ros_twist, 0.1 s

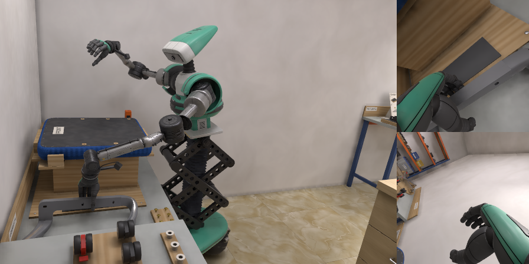R 536 -16 592, 58 53 -62, 2 75 66, 60, tips 15 9 125, 21 84 126, 4 84 125, -12 85 122, -28 87 109. L 564 390 48, 4 29 -95, -2 96 29, 59, tips 15 -10 124, 21 -84 126, 4 -84 125, -12 -85 122, -27 -87 110. Base. Camera 612 1533 739, -37 -88 -30, -93 35 10

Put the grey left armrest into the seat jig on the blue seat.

right_twist: {linear: {x: 0.000, y: 0.000, z: 0.000}, angular: {x: 0.00, y: 0.00, z: 0.00}}
right_gripper: {position: 0.060}
right_thumb: {thumb_x: 0.000, thumb_y: 0.000, thumb_z: 0.000}
right_index: {index_x: 0.000, index_y: 0.000, index_z: 0.000}
right_middle: {middle_x: 0.000, middle_y: 0.000, middle_z: 0.000}
right_ring: {ring_x: 0.000, ring_y: 0.000, ring_z: 0.000}
right_little: {little_x: 0.000, little_y: 0.000, little_z: 0.000}
left_twist: {linear: {x: -0.005, y: -0.001, z: -0.073}, angular: {x: 0.00, y: 0.00, z: 0.00}}
left_gripper: {position: 0.060}
left_thumb: {thumb_x: 0.000, thumb_y: 0.000, thumb_z: 0.000}
left_index: {index_x: 0.000, index_y: 0.000, index_z: 0.000}
left_middle: {middle_x: 0.000, middle_y: 0.000, middle_z: 0.000}
left_ring: {ring_x: 0.000, ring_y: 0.000, ring_z: 0.000}
left_little: {little_x: 0.000, little_y: 0.000, little_z: 0.000}
cmd_vel: {linear: {x: 0.000, y: 0.000}, angular: {z: 0.00}}
